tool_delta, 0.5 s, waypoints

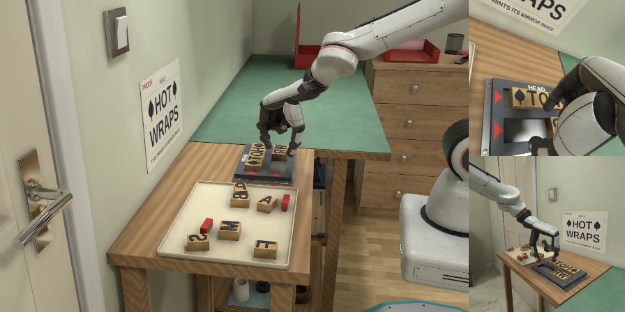R 114 448 1109, -1 100 5, -75 -4 65, 29, tips 21 31 177, 22 102 178, 9 61 106, -14 57 94, -30 55 84. Base. Camera 1320, 0 39 92, 100 1 0

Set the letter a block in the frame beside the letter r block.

R566464497503499557499t500500500i500500500m500500500r500500500l500500500 B500500500
